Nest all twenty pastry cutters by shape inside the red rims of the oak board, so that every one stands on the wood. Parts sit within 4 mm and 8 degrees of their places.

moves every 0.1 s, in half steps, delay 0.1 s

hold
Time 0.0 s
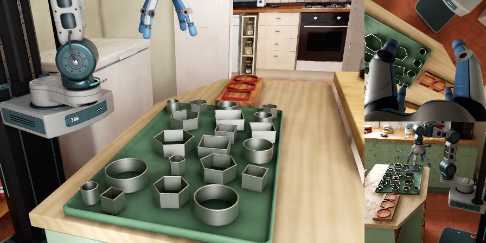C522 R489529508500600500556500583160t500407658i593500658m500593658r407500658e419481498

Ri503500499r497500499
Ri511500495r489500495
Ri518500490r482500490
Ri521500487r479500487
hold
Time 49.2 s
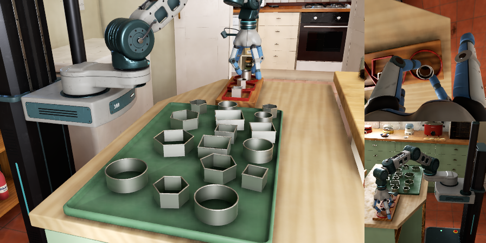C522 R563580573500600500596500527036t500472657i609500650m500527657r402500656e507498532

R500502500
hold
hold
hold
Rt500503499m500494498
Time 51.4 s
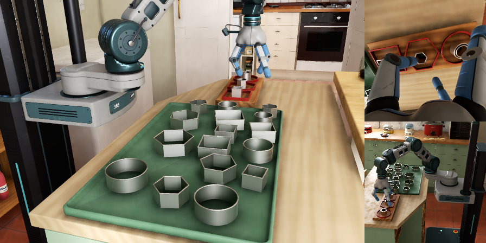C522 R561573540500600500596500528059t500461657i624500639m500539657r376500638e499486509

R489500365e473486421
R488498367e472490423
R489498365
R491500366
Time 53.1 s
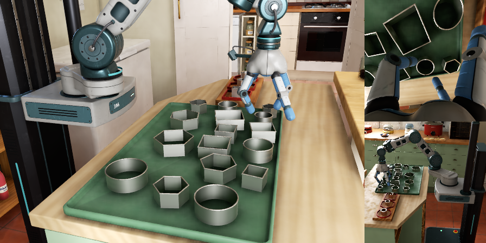C522 R555578468500600500596500528059t500461657i624500639m500539657r376500638e489484472

R498530500
R498530500
R500520502
R500510502
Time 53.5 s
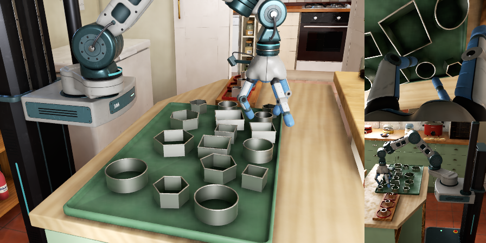C522 R555583468500600500596500527059t500461657i624500639m500539657r376500638e491486472

R500504500
hold
hold
hold
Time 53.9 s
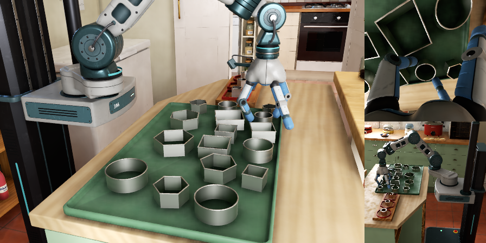C522 R555584468500600500596500527059t500461657i624500639m500539657r376500638e491486472

Rt500504500m500495500
hold
Rt500504500m500495500
Rt500504500m500495500
Rt500504500m500495500
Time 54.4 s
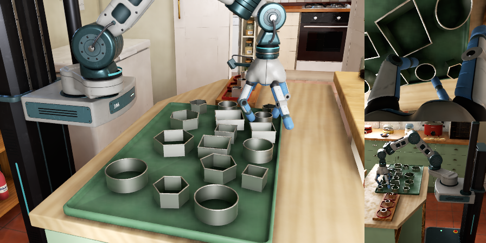C522 R555584468500600500596500527049t500466657i624500639m500534658r376500638e491486472

Rt500499500m500499500
Rt500502499m500495498
Rt500505498i497500503m500490496r503500503
Rt500508497i493500506m500488495r507500506
Ri493500506m500489496r507500506
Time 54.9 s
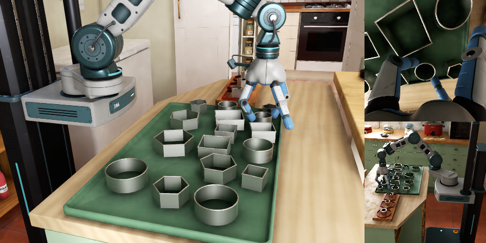C522 R555584468500600500596500527046t500466657i622500640m500532657r378500640e491486472

R500488500t500508498i493500506r507500505
R500470500i493500505r507500505
R501452504i493500505r507500505
R499442510i494500504m500489496r507500505e481488503
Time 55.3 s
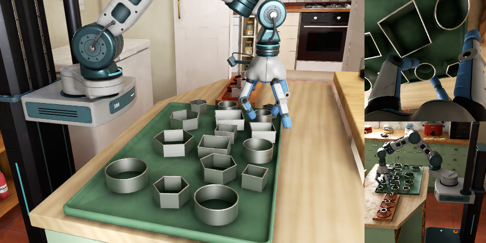C522 R555580468500600500596500528046t500467657i613500647m500532657r387500647e489484473

R503444530i493500505r507500505
R505458555i493500504r507500504
R507474586500498500500i496500502
R509490612
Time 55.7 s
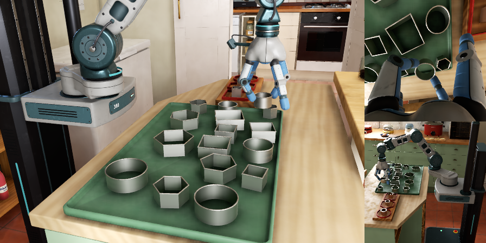C522 R556570476500600500596500527045t500467657i605500652m500532657r395500652e487482477

R508498624i497500501r505500502
R511500627i495500502r505500503
R511500627
R509500626i495500502r503500501
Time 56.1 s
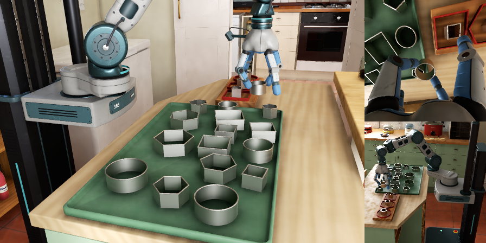C522 R558569502500600500596500528045t500467657i601500654m500532657r400500655e491482490

R509500626
R509500626
R509502626e526522567
R509500626
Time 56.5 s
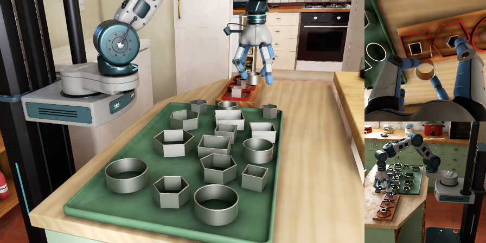C522 R560569529500600499596500528045t500467657i597500655m500532657r403500656e496485505

R509500626
R511500627
R509502618
R509502603
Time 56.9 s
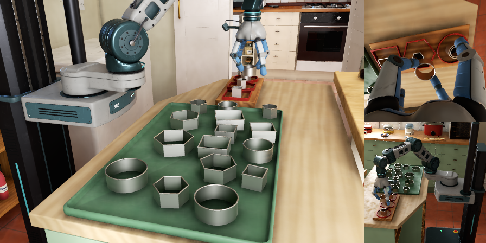C522 R562569556500600499596500528045t500467657i597500655m500532657r403500655e502490521

R506504580
R504506557
R501506535
R501504519
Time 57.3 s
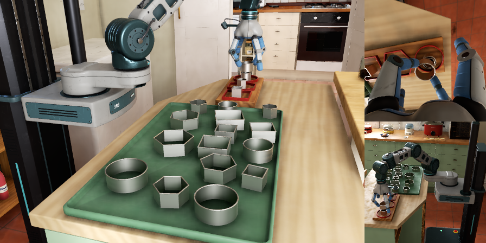C522 R563570572500600499596500528045t500467657i597500655m500532657r403500655e505494531

hold
hold
R500500500
hold
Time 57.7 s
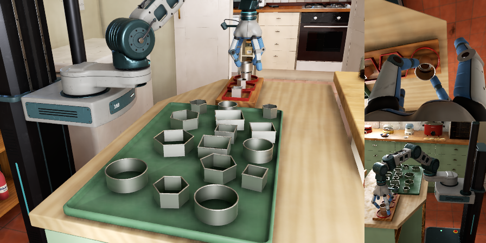C522 R563571573500600500596500528045t500467657i597500655m500532657r403500655e505494532

hold
hold
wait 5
R498510500500500502500
R499522498501500504500
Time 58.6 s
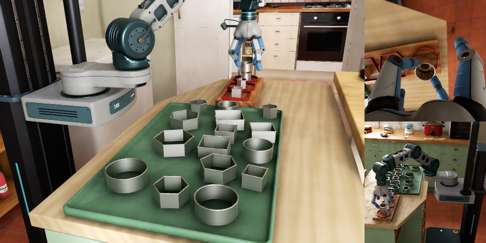C522 R563571573500600500596500528045t500467657i597500655m500532657r403500655e505495532

R500534498
R502540499
R500534500
R500524500
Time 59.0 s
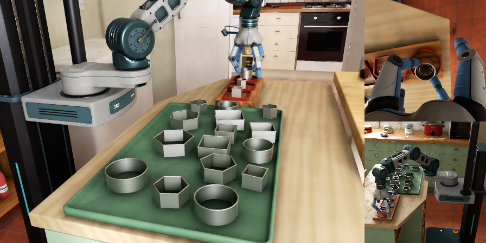C522 R563579573498600500596502528045t500467657i597500655m500532657r403500655e507497532

R500510500
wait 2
Rt500504499m500495499
Rt500499500m500499500
Rt500498500m500502500
Rt500497500m500503500
hold
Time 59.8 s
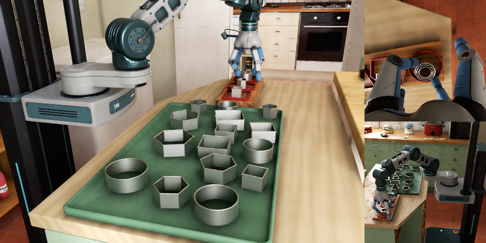C522 R563580573498600500596501528051t500464657i597500655m500534657r403500655e507498532

Ri502500499m500502500r498500499
Rt500499500i514500493m500502500r487500493
Ri518500490m500502500r485500492
R500490500r482500489
R500472500i513500490r487500491e497498495
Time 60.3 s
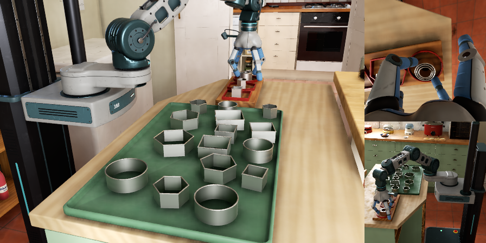C522 R563580573498600500596502528054t500463657i611500649m500537657r390500649e507497532

R499462487500498500500i510500492r489500491
R500466467500494500500i508500493r493500494
R502478436500488500500
R501490407500480500500r498500498
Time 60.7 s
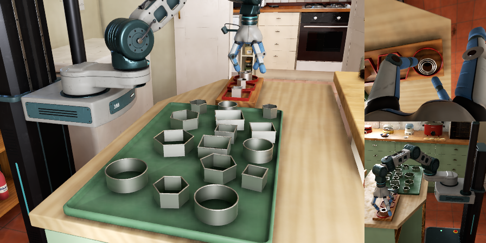C522 R563573569499600500595501531055t500463657i622500640m500537657r377500639e505494527

R501498383500476500500i501500499r499500499
R500500372500474500500
R500500370500472500500
R500498370500472500500
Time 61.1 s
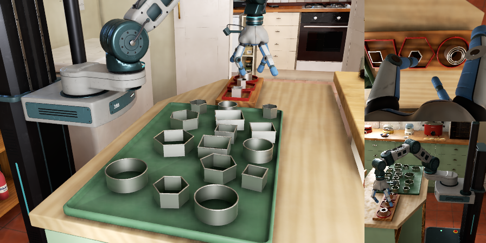C522 R563573544499600500588501548055t500463657i623500638m500537657r376500638e501489510

R501498368500472500500
R501500368498474500500
R501500368498474500500e483498430
R500500370498472500500
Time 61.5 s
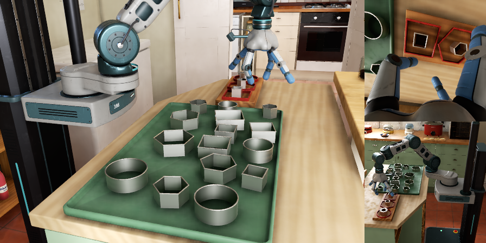C522 R564573516500600500576500565055t500463657i623500638m500537657r376500638e497487494

R499502376500474500500
R500508393500478500500
R501514416498482500500
R501520440498488500500
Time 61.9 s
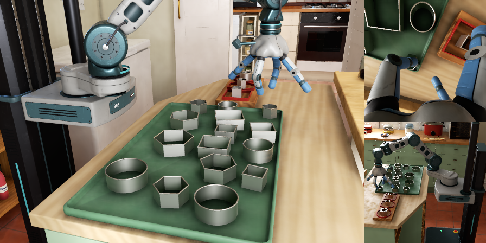C522 R564574492500600500563500578055t500463657i623500638m500537657r376500638e495487483

R499522463500494500500
R499518479500498500500
R500512492498498500500
hold
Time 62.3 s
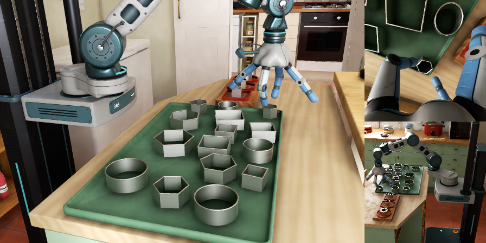C522 R564578484500600500559500581055t500463657i623500638m500537657r376500638e496488480

hold
hold
R500514500
R500528502502500500500t500503499i499500501m500495498r501500501
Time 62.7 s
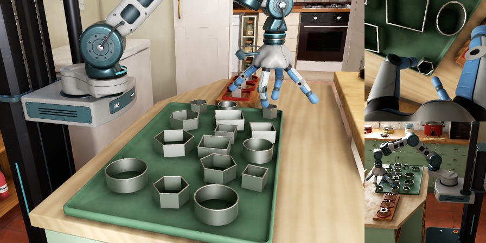C522 R564579484500600500559500581055t500463657i623500638m500537657r376500638e496489481

R500530500t500502500i501500500m500498500r499500500
R500520498i500500501m500496499r501500501
R500510500t500504499i495500504m500493498r504500504
R500504500t500501500i499500500m500499500r501500500
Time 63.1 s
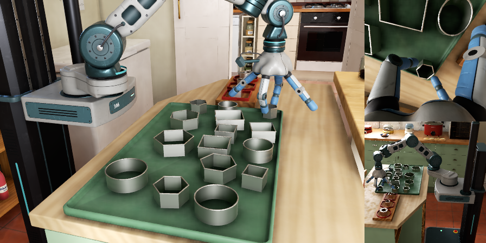C522 R564584484500600500559500581049t500465657i624500639m500534657r376500639e498490480

Rt500504499i498500501m500496499r501500501
Rt500498501i503500497m500504502r498500498
Ri502500499r498500498
Rt500503501i503500498m500498501
